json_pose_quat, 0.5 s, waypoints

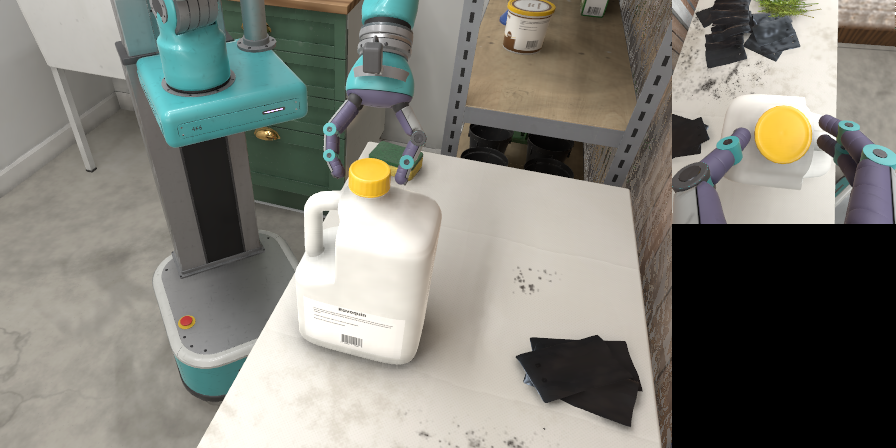R 663 62 269, 52 -38 -77, -60 -80 0, 56, tips 0 -36 122, 10 35 123, -10 35 123. Camera 1078 -180 606, -68 33 -66, 43 90 0
{"arm": {"position": [0.663, 0.062, 0.269], "rotation": [0.107, 0.892, -0.295, 0.324], "gripper": 0.056, "thumb": [0.000, -0.036, 0.122], "index": [0.010, 0.035, 0.123], "middle": [-0.010, 0.035, 0.123]}}

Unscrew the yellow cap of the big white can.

{"arm": {"position": [0.663, 0.062, 0.268], "rotation": [0.106, 0.893, -0.293, 0.324], "gripper": 0.046, "thumb": [0.000, -0.031, 0.122], "index": [0.010, 0.030, 0.123], "middle": [-0.010, 0.030, 0.123]}}
